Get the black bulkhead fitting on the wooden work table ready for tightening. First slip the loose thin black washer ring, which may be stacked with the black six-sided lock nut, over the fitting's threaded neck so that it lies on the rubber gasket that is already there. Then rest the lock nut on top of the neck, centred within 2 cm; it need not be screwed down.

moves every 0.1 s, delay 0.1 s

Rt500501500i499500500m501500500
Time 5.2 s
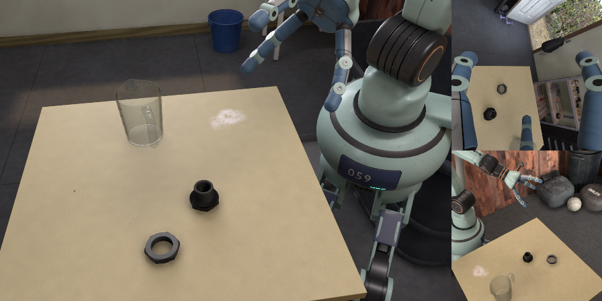C541 R517568367441550436419461544142t500418647i571541647m429541647e619518463

R503501496500499499500t500512500i490494500m510494500
R507503490501497498500
R505509484505495497500t500510499i491495499m509495499
R500517480509495494500t500507499i491495499m509495499
R492523479512498492500t500506500i490495500m510495500
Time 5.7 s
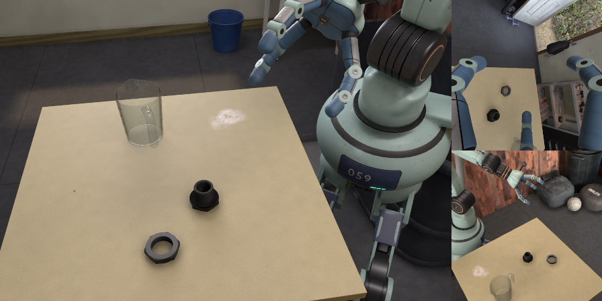C541 R519571362447556436416462538121t500431647i559534647m441534647e615517462

R483526483515500493500t500505500i490494500m510494500
R476528486515501493500t500506500i489494500m511494500
R472530488515501492500t500507500i490494500m510494500
R469531490514501491500t500508500i496497500m504497500
R467533494514501490500t500508500i496497500m504497500
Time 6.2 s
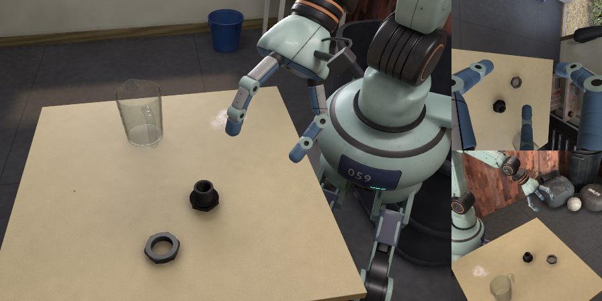C541 R508587354457578455410467528091t500441646i544526647m456526647e597514445

R467535498513501490500t500509500i496498500m504498500
R466537502513501490500t500509500
R466537506512502490500t500503500i492495499m508495499
R467537509511502490500t500513498i480488495m520488495
R469539512511502489500t500506499i494497499m506496499
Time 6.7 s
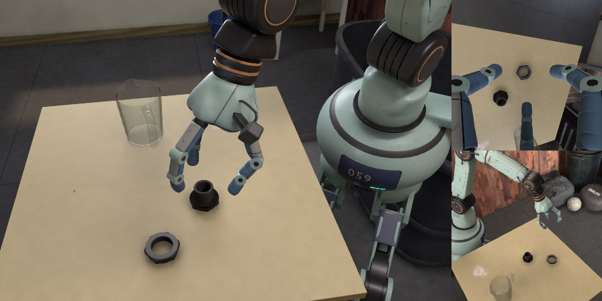C541 R490607356474594477405479523073t500452646i537521646m463521646e574519424

R471540513511502489500t500500501i506504501m494504501
R474540513510502489500t500495501
R477540512509501489500t500496501
R481536509507500491500
R484531506505500493500
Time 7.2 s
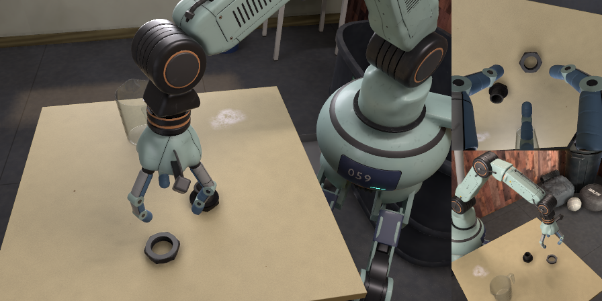C541 R476629363494600496403495523074t500454647i539523646m461523646e550534411

R489522502503500496500
R493515500
R496508499500500500500
hold
R500500499500500500500
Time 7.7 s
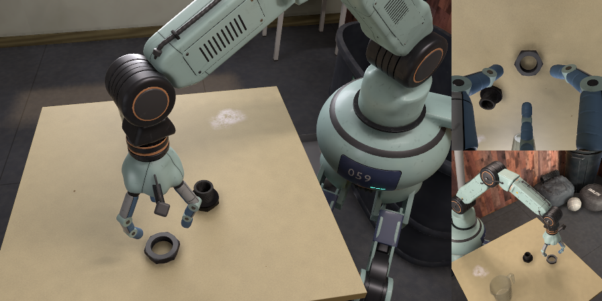C541 R472639364500600500403500523075t500454647i539523646m461523646e541543407

hold
R500500500t500501500i499499500m501499500
R499505500t500504500i495497500m505497500
R499513499t500515497i482489496m518489496
R499522498501500499500t500507499i493496499m507496499
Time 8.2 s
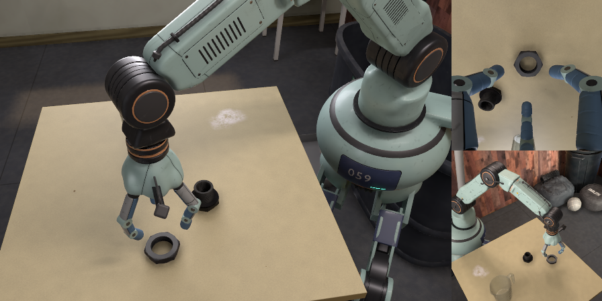C541 R471640364500600500403500523069t500457647i537521646m463521646e540543407

R498530498501499499500t500516496i481489494m519489494
R498530498t500494501i508505502m492505502
R499525499
R500517500i512507503m488507503
R501512500
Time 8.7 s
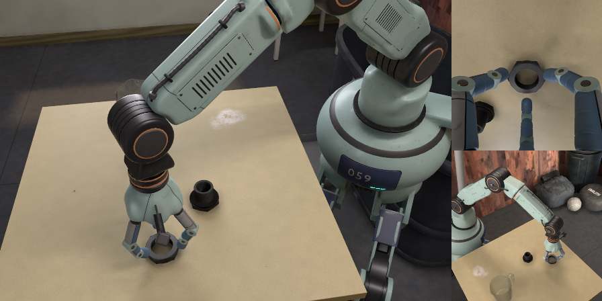C541 R471654363501600501402501522060t500461646i533519646m467519646e536549404

R500507500
R500503500
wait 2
Ri499500500m501500500
R500501500t500509500i496498500m504498500
R500502501
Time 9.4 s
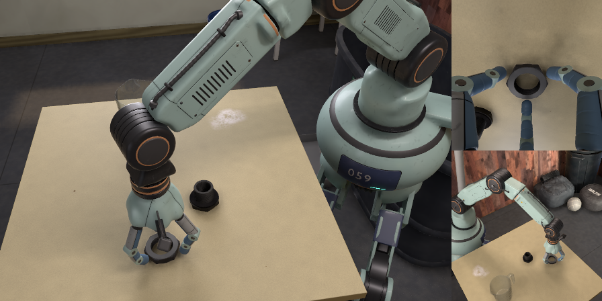C541 R471657363501600501402501522065t500459646i535520646m465520646e535551403

Rt500504500i496497500m504497500
Ri496497500m504497500
Rt500502500i497498500m503498500
Rt500505499i497499499m503499499
hold
Ri497498499m503498499
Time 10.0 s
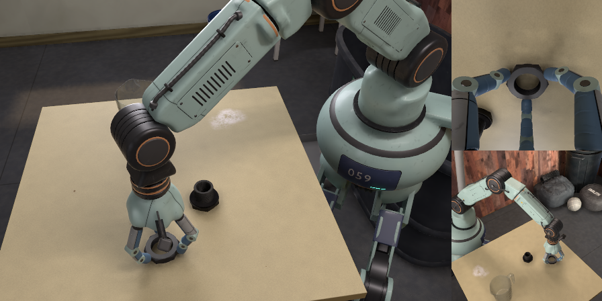C541 R471657363501600501402501522055t500466646i532518647m469518647e535551403

Rt500503499
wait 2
R500492500
R501483502
R506475511499501501500
R513472521499502502500
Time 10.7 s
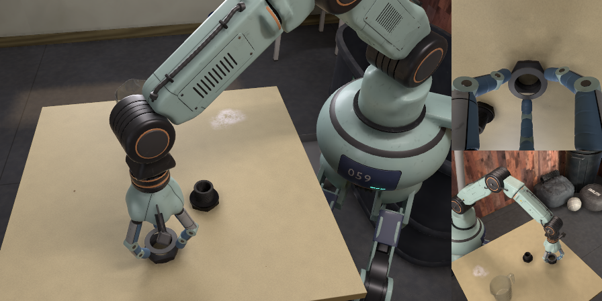C541 R471653364500600500403500522055t500466646i532518646m468518646e536549404

R521478532498504504500
R526488540497505506500
R527494543496506506500
R526497541496506506500
R521501533498504504500
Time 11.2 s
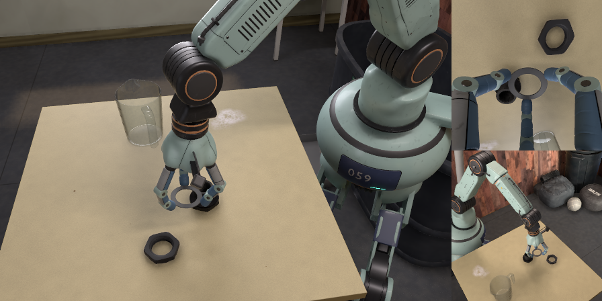C541 R483644383490599494405493531055t500466646i532518646m468518646e551531416

R517504526
R510508516
R504508507
R501506502
hold
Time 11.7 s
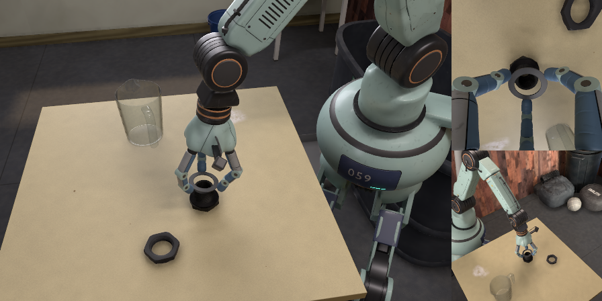C541 R489647393488599494406491533055t500466646i532518646m468518646e558526421

hold
hold
R499502500501500500500
R499503500
R499504499501500499500
R500504499
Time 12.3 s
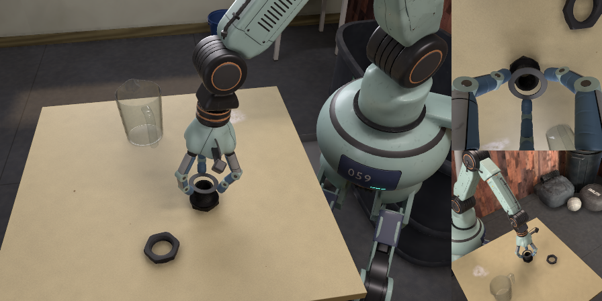C541 R489648393488599495406490533055t500466646i532518646m468518646e557526420

R500504500
R500504500
R499503500
R499502499
R499502499
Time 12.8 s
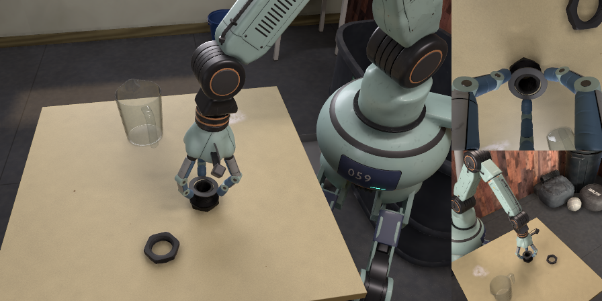C541 R489650393489599495406491533055t500466646i532518646m468518646e555527419

R499503499501500499500
R499504500502500497500
R500505500502500495500
R500508500503500494500
R499509500503500494500
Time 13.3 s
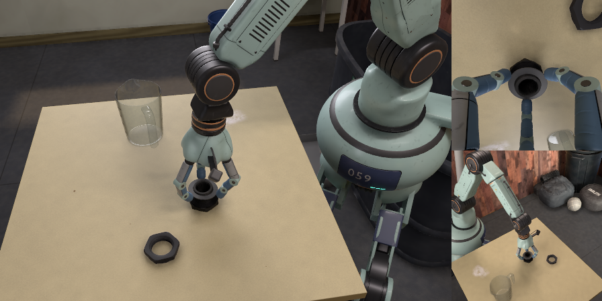C541 R489652393493600497406494533055t500466646i532518646m468518646e553529418

R499509500503500495500
R499507500502500497500
R500506499
R500504500
R500503500
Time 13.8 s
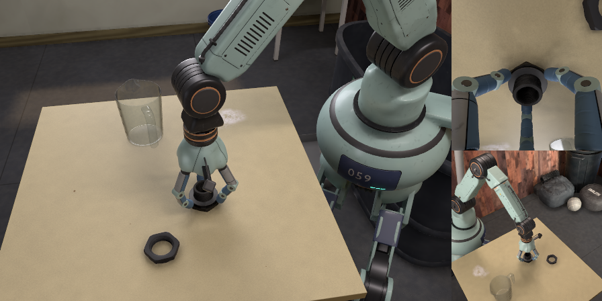C541 R489656393500600502405500533055t500466646i532518646m468518646e548533416

hold
hold
hold
Rt500501500i498499500m502499500
R500498500t500499500i499500500m500500501
R501491500500500501500t500498500i502501500m498501500
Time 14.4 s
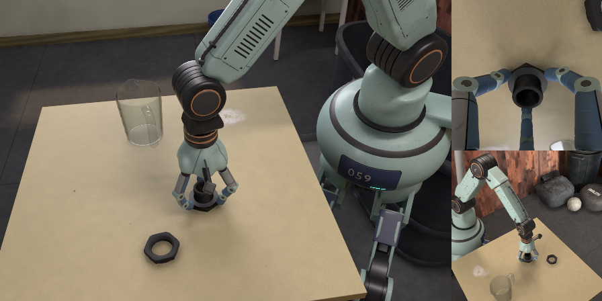C541 R489657393500600502406500533056t500466646i532519647m468519647e547533416

R501483500498501503500t500496500i504502500m496502500
R500476499495502507500t500490500i509505500m492505499
R498474497493504510500i507504500m494504500
R497478493491506512500t500493500
R496485490491506513500
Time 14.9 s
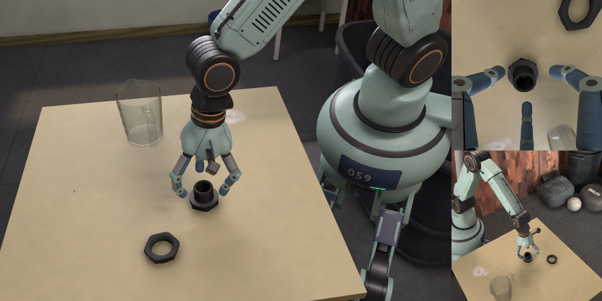C541 R488646392488599494408491537073t500456646i539523647m461523647e556527420

R494489488491506513500m499500500
R493492486490507513500
R492495485490507513500
R491496484491507514500
R491498482491507514500
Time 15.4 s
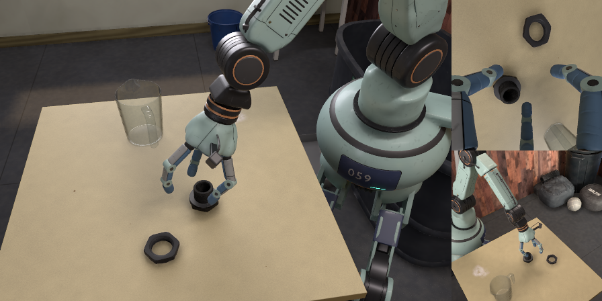C541 R483641384463590480417477552076t500454646i540523647m460523647e564523422

R490498481491507514500
R490499480492507514500
R490500479493507514500
R489500479494508514500
R489500479494507513500
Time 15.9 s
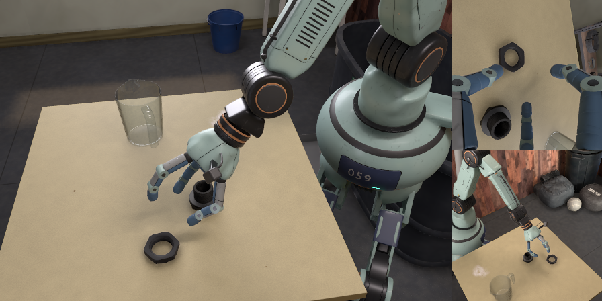C541 R477640373437574475433466566076t500454646i540523647m460523647e563524418

R489502479495505511500
R490504480496504509500
R493507486
R496508493
R498505498
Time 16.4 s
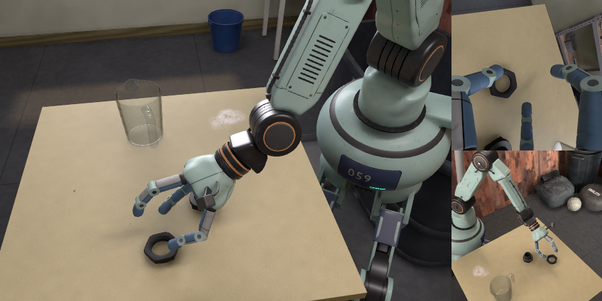C541 R472642364425562476444461574076t500454646i540523647m460523647e558530410

R500502499501500500500
hold
R500500500
R499501500
R496508499
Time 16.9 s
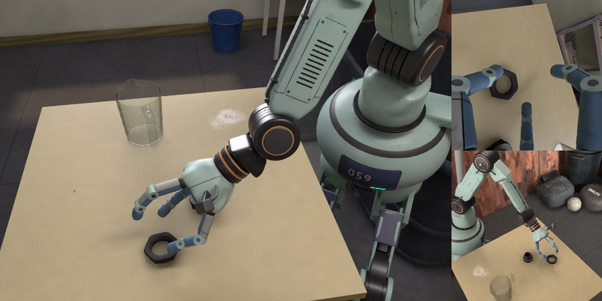C541 R471643364425562477444461573076t500454646i540523647m460523647e557531409

R494516498
R494521498
R496521499499501500500
R498517500
R500512500500500500500
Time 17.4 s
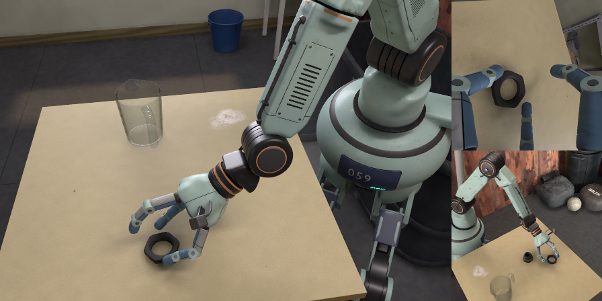C541 R469652363425562477445461574076t500454646i540523647m460523647e552537404

R500506500
hold
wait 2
R500500500t500512500i490494500m510494500
R500501500
R500502500t500501500i499499500m502499500
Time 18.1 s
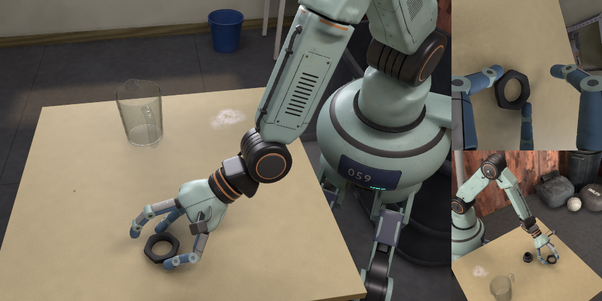C541 R469654363425562477445461574072t500456646i539522647m462522647e550539403

Rt500501499i498498499m504496498
Rt500505498i494497498m508492497
Ri492496498
Rt500509498i492496498m509493498
Rt500510499i495497499m509492498
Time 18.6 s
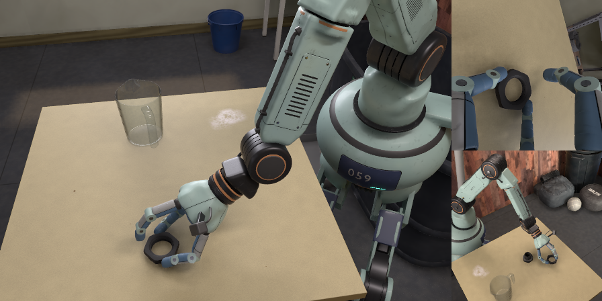C541 R469655363425562477445461574059t500460646i529517645m467521646e550539403

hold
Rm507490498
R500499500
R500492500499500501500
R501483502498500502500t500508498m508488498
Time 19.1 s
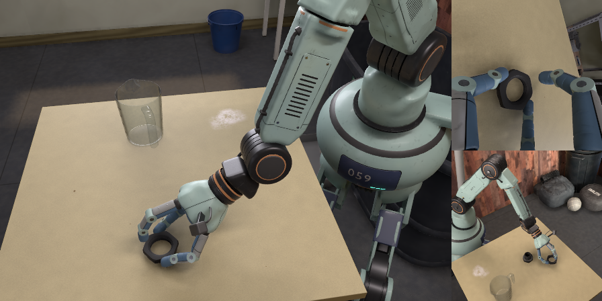C541 R469655363425562477445461574054t500462647i524514644m467522646e550539403

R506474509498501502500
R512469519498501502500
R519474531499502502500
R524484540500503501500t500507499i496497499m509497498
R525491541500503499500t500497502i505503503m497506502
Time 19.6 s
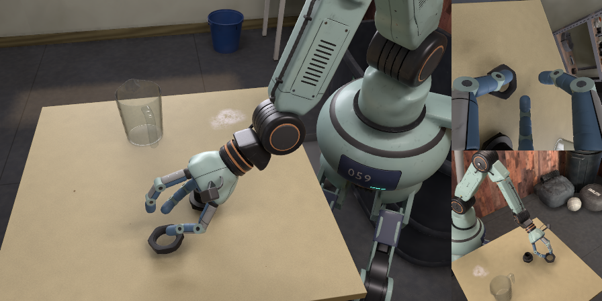C541 R474642371422558476447462576042t500469645i524514644m474511645e559529411

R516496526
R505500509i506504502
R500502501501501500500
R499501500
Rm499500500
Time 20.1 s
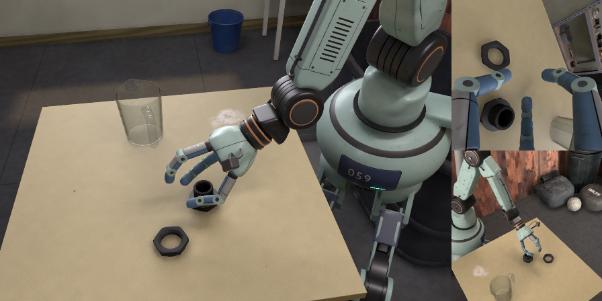C541 R481640383422559478449462577050t500466647i529517647m472517647e564525417

R500500500t500498500i502501500m498501500
R498501495500501500500t500487500i511506500m489506500
R494502488500502499500t500488500m489506500
R488504478501505498500
R484507470503509497500
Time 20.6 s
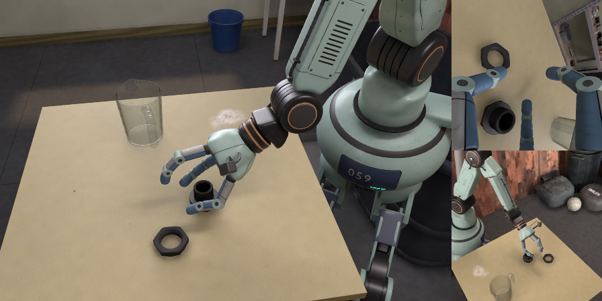C541 R479640380422559480451462578068t500457647i536521647m464521647e563526415

R485514469503510496500
R488521474502509496500
R493523485501506497500
R497522494
R500517499
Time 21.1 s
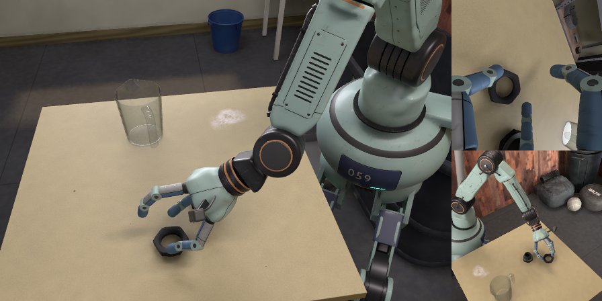C541 R473649367424565495461461583075t500454647i540523646m460523647e556535404

R500511500
R500506500
hold
hold
R500501501t500503500i498499500m502499500
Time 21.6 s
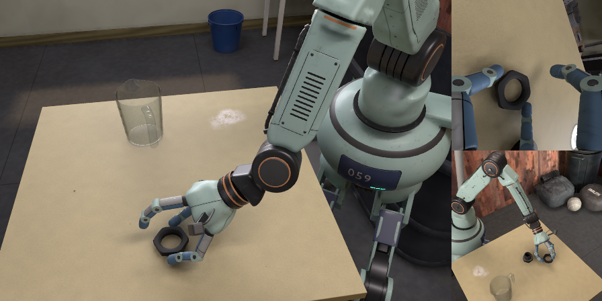C541 R472654367424565495461461583076t500454647i540523646m460523647e553538401

R500503501t500512500i490494500m510494500
Rt500504500i495497500m505497500
Rt500507498i490494498m510494498
R500501500t500506498i492495498m510493497
Rt500510498i491495498m511492497
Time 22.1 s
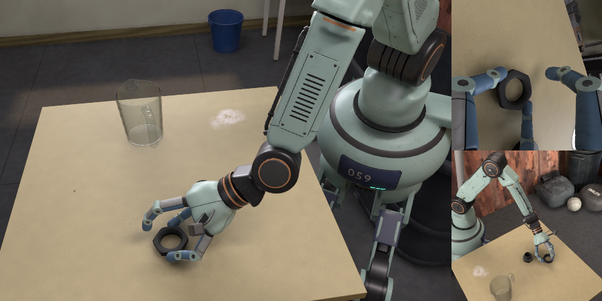C541 R473655367424565495461461583063t500460647i533519646m465521647e553539400

hold
Rm508491498
Rm507489498
hold
R500499500
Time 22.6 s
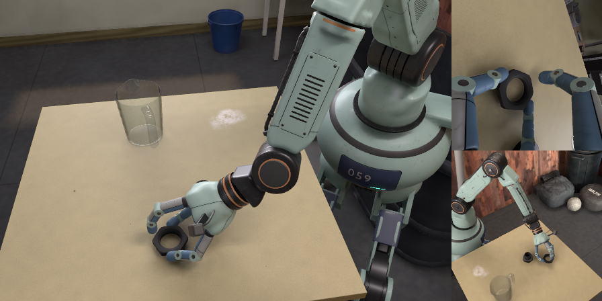C541 R473655367424565495461461583054t500462646i524514644m468522646e553539400

R500493501500501501500
R501485502499500502500
R505476507497499502500
R509469515497499503500
R515473526499499502500m507488498
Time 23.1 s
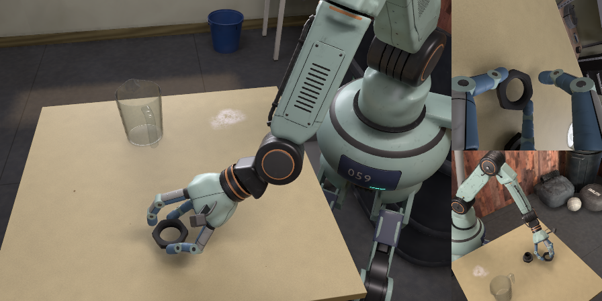C541 R473649368423563493461462584054t500462646i524514644m467522646e556535404

R520482536500498500500
R521489540
R520494537501500499500
R517499531502501498500
R513503524503501498500
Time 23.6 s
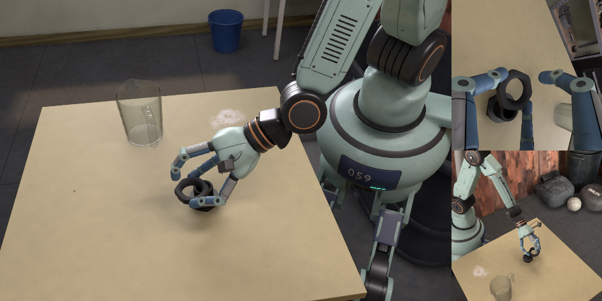C541 R483639386422562490460462583055t500461646i524514644m466521647e567524417

R507506514502501498500
R503508506502501498500
hold
hold
hold
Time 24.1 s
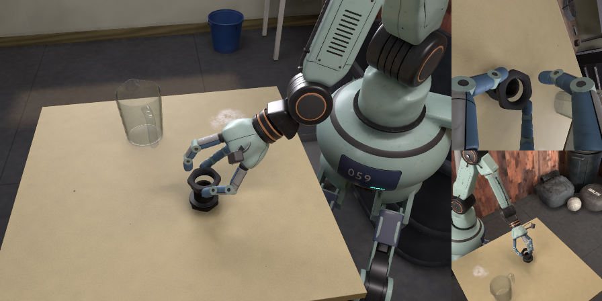C541 R487642393424565494459461582055t500461646i524514644m466521647e568523419

R499502499
R498504498
R498504499
R499504500
R500504500
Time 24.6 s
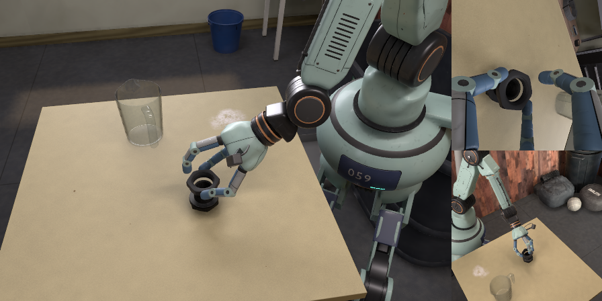C541 R487643393424565494459461582055t500461646i524514644m466521647e566524417

R500504499
R500504500
R500503500
hold
hold
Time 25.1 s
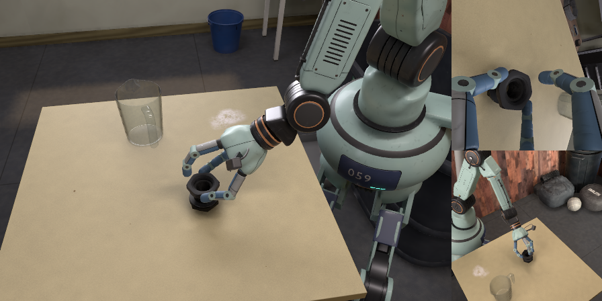C541 R487645393424565494459461583055t500461646i524514644m466521647e565525416

Rt500506499m507492498
Rt500502500m502497500
Rt500499500i501501500m499500500
Rt500497500i503502500m497501500
Rt500495500i505503500m496502500
Rt500488500i516509502m489505500
Rt500491500i515509502m492504500
Rt500495500i512507502m496502500
Ri506503501
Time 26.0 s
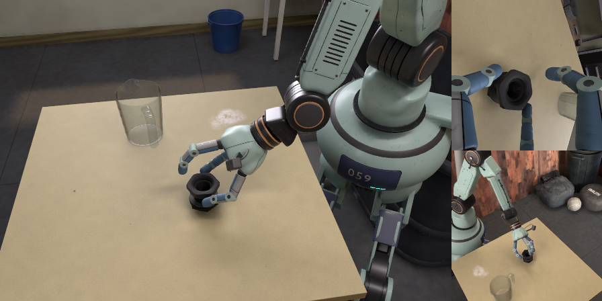C541 R487645393424565494459461583078t500451647i536521646m457525647e565525416

Rm501499500
R500499500i502501500
R502492500499500501500
R504483501
R510471502502501499500
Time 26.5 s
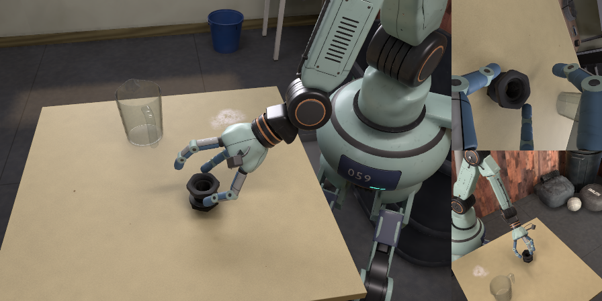C541 R487643393424564493460461583084t500450647i543525647m457525647e566524417

R515462502505502495500
R518462501503501492500
R516469500499499492500
R512478500498499495500
R508486501498499498500
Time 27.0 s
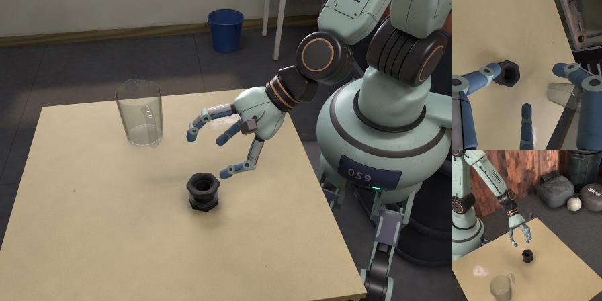C541 R495625394430572495456463582084t500450647i543525647m457525647e584516432

R504494500
hold
hold
hold
hold
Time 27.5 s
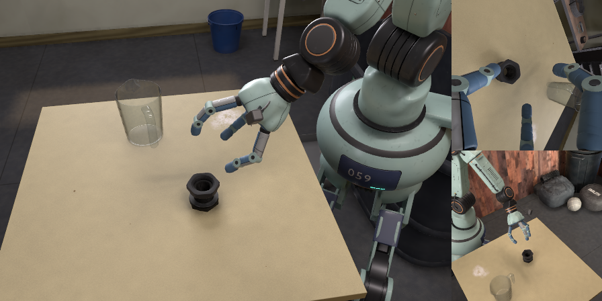C541 R497623394431572494456464582084t500450647i543525647m457525647e588515435

hold
hold
hold
hold
hold
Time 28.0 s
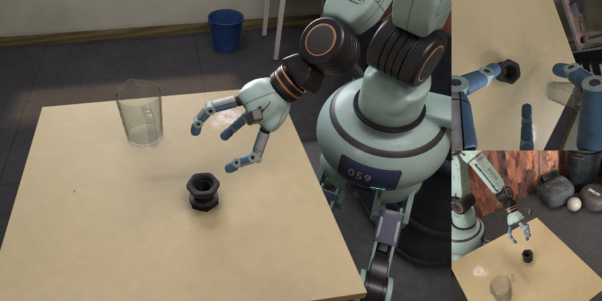C541 R497623394431572494456464582084t500450647i543525647m457525647e588515435

done
